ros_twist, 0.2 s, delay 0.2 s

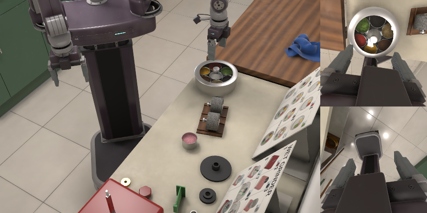R 327 -124 256, 0 0 -100, 0 -100 0, 94. L 172 455 175, 1 1 -100, 75 -66 0, 94. Camera 1374 62 1070, -72 8 -69, 17 98 -5

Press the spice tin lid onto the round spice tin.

right_twist: {linear: {x: 0.000, y: 0.000, z: 0.000}, angular: {x: 0.00, y: 0.00, z: 0.00}}
right_gripper: {position: 0.094}
left_twist: {linear: {x: 0.000, y: 0.000, z: 0.000}, angular: {x: 0.00, y: 0.00, z: 0.00}}
left_gripper: {position: 0.094}
